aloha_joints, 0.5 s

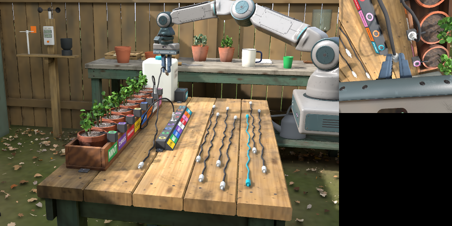R joints 27 63 27 43 -26 79 -90, 723 -224 214, -1 -3 -100, 99 -15 -1, 12. Torso joints 600. Base. Camera 325 1576 487, 20 -95 -25, -98 -21 1
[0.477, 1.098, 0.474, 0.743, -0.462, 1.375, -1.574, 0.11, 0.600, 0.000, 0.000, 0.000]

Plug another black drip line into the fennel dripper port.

[0.555, 1.058, 0.591, 0.757, -0.234, 1.378, -1.394, 0.00, 0.600, 0.000, 0.000, 0.000]
